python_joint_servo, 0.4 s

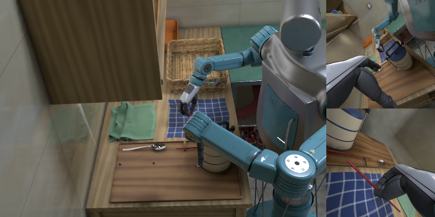R joints -27 40 25 127 56 -65 -15, 328 -378 71, 0 0 -100, 94 35 0, 3, tips 15 38 125, 21 56 125, 4 56 125. L joints 96 30 -84 91 114 -68 -42, 460 37 274, 0 0 -100, 17 98 0, 96, tips 15 12 123, 21 -104 125, 4 -106 125. Torso joints 337. Base. Camera 805 916 1221, -21 -75 -63, -94 32 -7
right.servo_j([-0.469, 0.695, 0.444, 2.220, 0.975, -1.128, -0.256])
right.gripper.move(0.003)
right.move_thumb(0.015, 0.038, 0.125)
right.move_index(0.021, 0.056, 0.125)
right.move_middle(0.004, 0.056, 0.125)
left.servo_j([1.671, 0.516, -1.459, 1.580, 1.990, -1.186, -0.740])
left.gripper.move(0.096)
left.move_thumb(0.015, 0.012, 0.123)
left.move_index(0.021, -0.104, 0.125)
left.move_middle(0.004, -0.106, 0.125)
torso.move(0.337)
base.move(0.000, 0.000, 0.000)

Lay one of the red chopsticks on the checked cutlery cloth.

right.servo_j([-0.469, 0.597, 0.504, 2.220, 0.800, -1.151, -0.051])
right.gripper.move(0.001)
right.move_thumb(0.016, 0.046, 0.122)
right.move_index(0.021, 0.051, 0.124)
right.move_middle(0.004, 0.054, 0.124)
left.move_index(0.021, -0.105, 0.124)
